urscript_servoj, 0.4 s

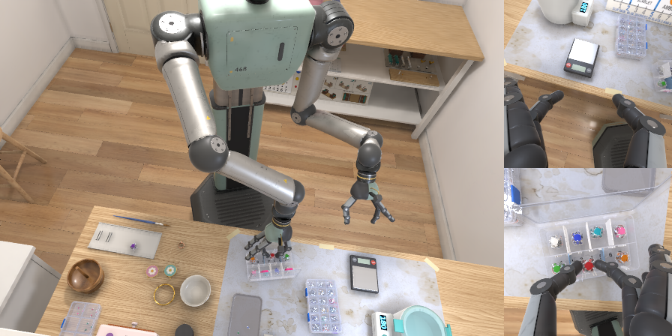R joints 74 -2 -120 72 -62 -28 -91, 542 -9 48, 34 -16 -93, -21 -97 9, 17, tips 0 -17 145, 23 91 138, 0 18 147, -23 91 138. L joints -1 -7 34 113 -68 -69 116, 521 301 148, 59 -11 -80, -17 -98 0, 75, tips 0 48 145, 23 -102 130, 0 -45 146, -23 -102 130. Torso joints 840. Base. Camera 910 -250 1159, -54 19 -82, 23 97 7
servoj([1.2956, -0.0369, -2.0941, 1.2525, -1.0847, -0.4916, -1.5860]) # right
rq_move(220) # right
set_thumb([0.000, -0.017, 0.145]) # right
set_index([0.023, 0.091, 0.138]) # right
set_middle([0.000, 0.018, 0.147]) # right
set_ring([-0.023, 0.091, 0.138]) # right
servoj([-0.0115, -0.1212, 0.5855, 1.9795, -1.1875, -1.1957, 2.0322]) # left
rq_move(103) # left
set_thumb([0.000, 0.048, 0.145]) # left
set_index([0.023, -0.102, 0.130]) # left
set_middle([0.000, -0.045, 0.146]) # left
set_ring([-0.023, -0.102, 0.130]) # left
set_torso([0.840])
set_base([0.000, 0.000, 0.0000])

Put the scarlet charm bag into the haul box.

servoj([1.2954, -0.0350, -2.0943, 1.2555, -1.0836, -0.4935, -1.5854]) # right
rq_move(216) # right
set_thumb([0.000, -0.018, 0.145]) # right
set_middle([0.000, 0.019, 0.147]) # right
set_thumb([0.000, 0.047, 0.145]) # left
set_index([0.023, -0.103, 0.129]) # left
set_ring([-0.023, -0.103, 0.129]) # left
set_base([0.000, 0.000, 0.0003])
